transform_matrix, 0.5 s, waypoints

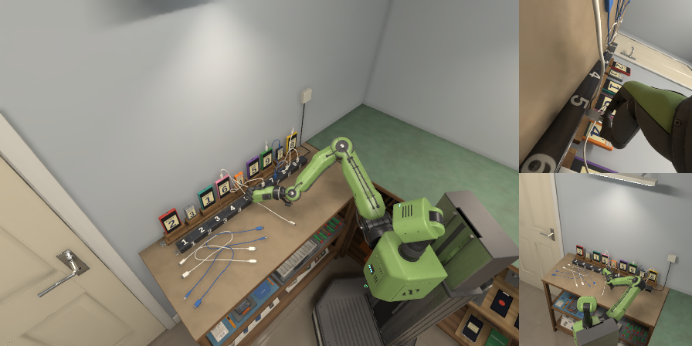R 574 -439 75, 57 -79 -21, 82 57 6, 0, tips 16 39 107, 19 51 108, 7 45 63, -10 43 56. Base. Camera 573 401 1041, -4 -70 -72, -100 9 -3
matrix: -0.074 0.817 0.572 0.574 0.204 0.574 -0.793 -0.439 -0.976 0.058 -0.209 0.075; gripper: 0.000; thumb: 0.016 0.039 0.107; index: 0.019 0.051 0.108; middle: 0.007 0.045 0.063; ring: -0.010 0.043 0.056
base: 0.000 0.000 0.000

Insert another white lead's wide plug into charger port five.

matrix: -0.103 0.822 0.561 0.575 0.220 0.568 -0.793 -0.439 -0.970 0.042 -0.240 0.056; thumb: 0.021 0.061 0.091; index: 0.024 0.031 0.091
